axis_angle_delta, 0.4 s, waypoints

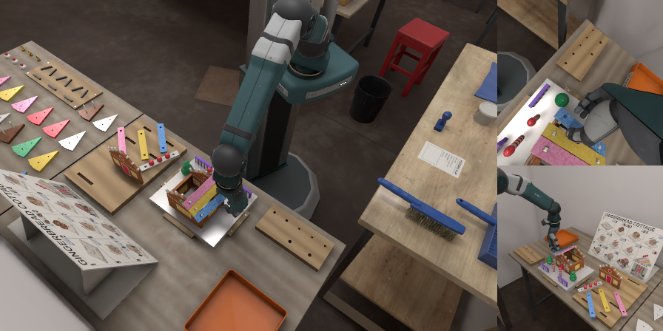R 324 -470 116, -61 -12 -79, 75 23 -61, 31, tips 15 24 124, 21 70 125, 4 70 125. Base. Camera 766 -730 941, -49 37 -79, 53 85 7

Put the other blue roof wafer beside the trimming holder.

position: -0.8 -0.3 -1.1; rotation: -0.96 -0.29 0.02 0.6; gripper: 3.1; thumb: 0.0 0.0 0.0; index: 0.0 0.0 0.0; middle: 0.0 -0.1 0.0
base: 0.0 0.0 0.0
